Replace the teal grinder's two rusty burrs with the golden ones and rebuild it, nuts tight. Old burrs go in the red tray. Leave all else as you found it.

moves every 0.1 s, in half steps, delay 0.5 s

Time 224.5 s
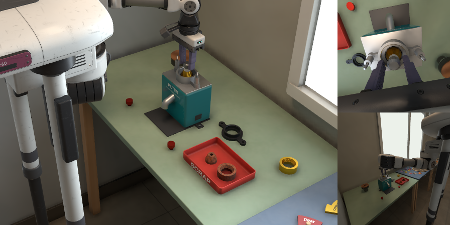C538 R519753641499600500440500580036e429692635

R500500500500380500500
R500500500500388500464
R500500500500426500500
R500500500500466500500
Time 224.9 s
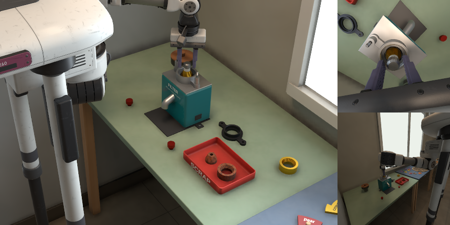C538 R519753641500600500400500495036e429688634

hold
hold
hold
hold
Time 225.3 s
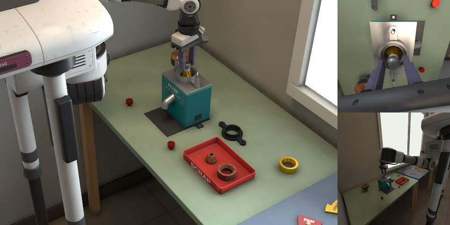C538 R519753641500600500438500422036e430683633

hold
hold
R499500498500548500500
R499500498500596500500e495528507
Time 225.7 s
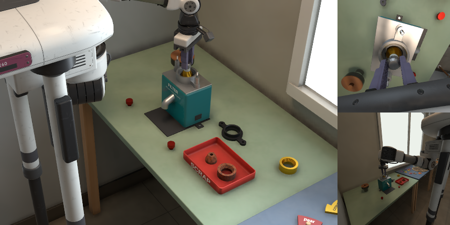C538 R519753642500600500450500413025e430682633

R499500498500620500500
R499500498500622500500
R499500498500622500500
R499500498500622500500
R497500497500622500500
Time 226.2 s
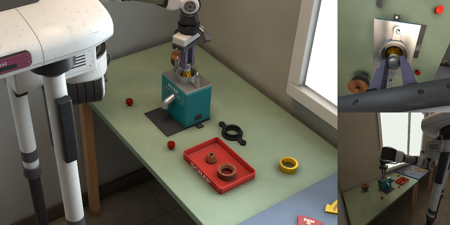C538 R519753642500600500432500426025e430683633

R497500497500622500500
R497500497500622500500
R497500497500622500500e498528504
R497500497500622500500
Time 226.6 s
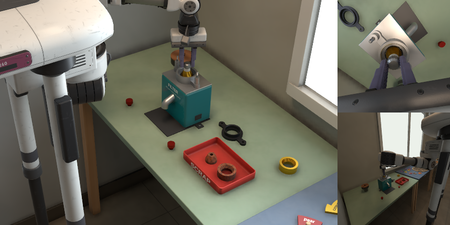C538 R519753642500600500400500493025e429688634

R497500497498622501500
R497500497501622502500
R496500498500622500500
R496500498500622500500
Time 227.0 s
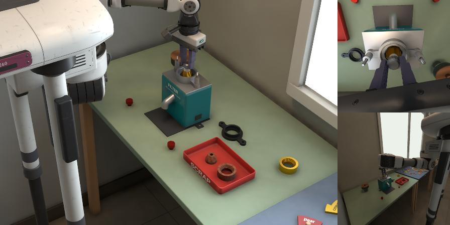C538 R519753642500600500438500578025e429692635

R497500500501622502500
R497500500501622502500
R497500500500622500500
R497500500500622500500e501518502
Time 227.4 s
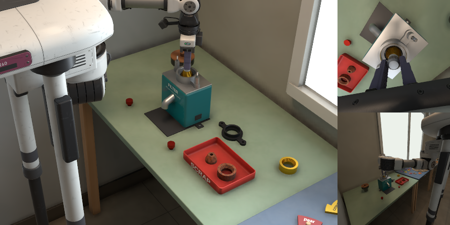C538 R519753641500600500509500600025e429696636

R497500500500622500500
R497500500500622500500
R499500498500622500500
R499500498500622500500
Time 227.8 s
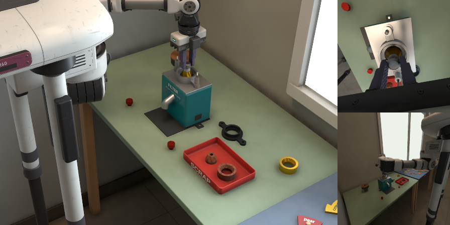C538 R519753641500600500588500548025e429698636

R499500498500614500511
R499500498500576500500
R499500498500536500500
hold
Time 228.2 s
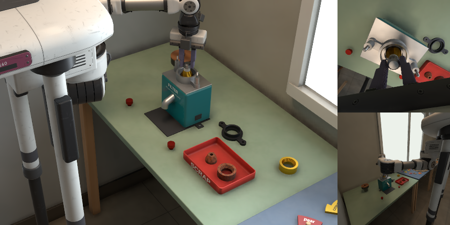C538 R519753641500600500593500464025e429701636

hold
hold
hold
hold
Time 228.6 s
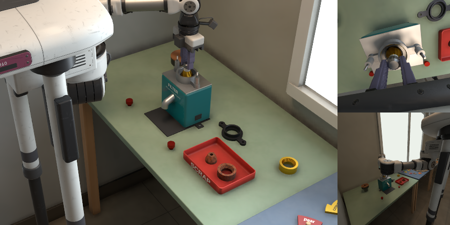C538 R519753641500600500552500415025e429702636

hold
hold
hold
R500500500500454500500
R500500500500404500500e500502500
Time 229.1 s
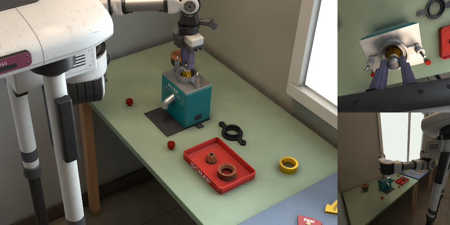C538 R519753641500600499550500414025e429702636

R500500500500382500500
R500500500500380500500
R500500500500380500500
R500500500500380500500
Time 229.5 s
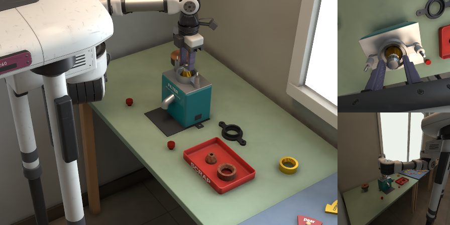C538 R519753641500600500553500415036e429702636

R498500501500380500500
R500500500500380500500
R500500500500380500500
R500500500500380500500
